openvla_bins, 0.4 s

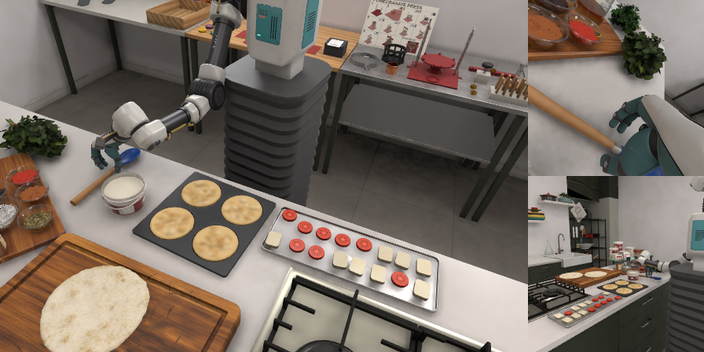R -473 -28 1123, -6 76 64, -92 -30 27, 39, tips 15 19 124, 24 74 125, 6 74 125, -10 40 66, -21 39 60. Base. Camera 758, 6 -76 -64

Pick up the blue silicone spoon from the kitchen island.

127 134 132 128 128 128 105 128 128 128 128 128 128 128 128 128 128 128 128 128 128 128 128 128 128
